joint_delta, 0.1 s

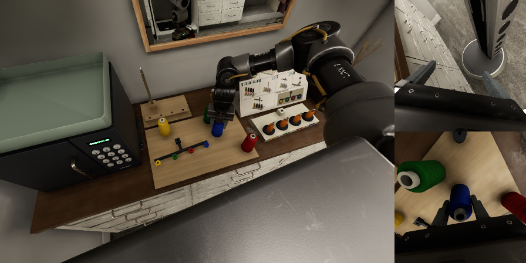R joints 84 37 -113 98 -64 -9 2, 492 -285 983, 0 0 -100, -52 -85 0, 48. L joints -32 38 -7 125 -73 -20 134, 123 202 909, -9 -66 -75, -57 65 -51, 110. Torso joints 937. Base. Head -22 57. Camera 115 -26 1620, 50 -20 -84, -37 -93 0

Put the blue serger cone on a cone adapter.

R508505502508494503503490 B500500500 E501500
